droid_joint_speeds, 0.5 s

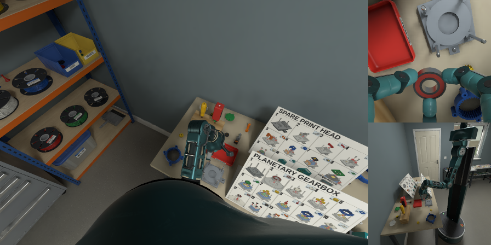R joints 24 10 103 -37 -93 -123, 398 -216 136, 0 -1 -100, 1 100 -1, 36, tips 0 -26 152, 23 13 152, -23 13 152. Torso joints 839. Base. Camera 100 -17 872, 55 -13 -82, -23 -97 0

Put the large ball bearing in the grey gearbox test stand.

[0.20, -0.27, 0.33, -0.05, -0.14, 0.07, 0.86, 0.000, 0.000, 0.000, 0.000, 0.000, 0.000, 0.000, 0.000, 0.000, 0.000, 0.000, 0.000, 0.000]
